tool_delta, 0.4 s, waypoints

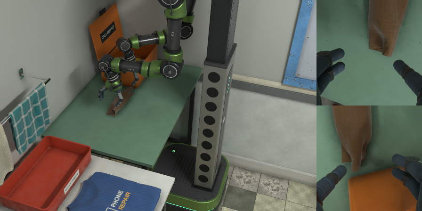R -175 1307 1959, -26 96 10, -90 -28 33, 70, tips 0 -44 146, 12 43 147, -12 43 147. L -251 1306 1760, -27 96 9, 90 28 -33, 75, tips 0 47 146, 12 -46 147, -12 -45 147. Base. Camera 1401, 1 60 80, 100 -1 0

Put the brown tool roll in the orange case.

R498473572529500500501t500500500i500500500m500500500 L507526572471500500501t500500500i500500500m500500500 B500500500
